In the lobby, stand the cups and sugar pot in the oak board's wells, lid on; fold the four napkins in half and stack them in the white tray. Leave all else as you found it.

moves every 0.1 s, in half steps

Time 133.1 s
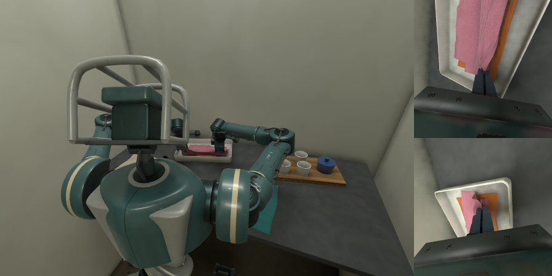C529 R509651479506591542488542410002e560595405 L460652485505591542488542410002e388586440

R499516488 L497518486e496500498
R500512491 L500512491
hold
hold
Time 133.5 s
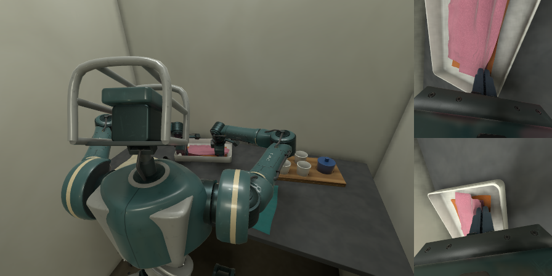C529 R509653477506591542488542410002e561596404 L460654483505591542488542410002e388586440

hold
R500494504 L500494504
R500488509 L500488509
R503478519 L502478516
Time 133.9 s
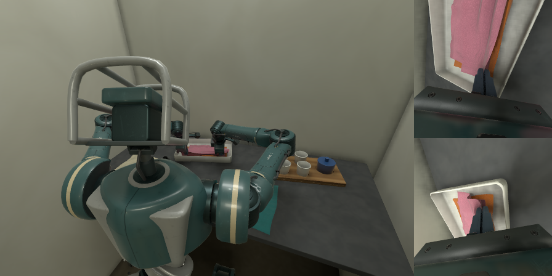C529 R509652478506591541488542410002e561596404 L460653485505591542488542410002e388586440

R504468526 L503468523
R504462530 L504462530
R504462530 L503462532
R503464532 L503462532
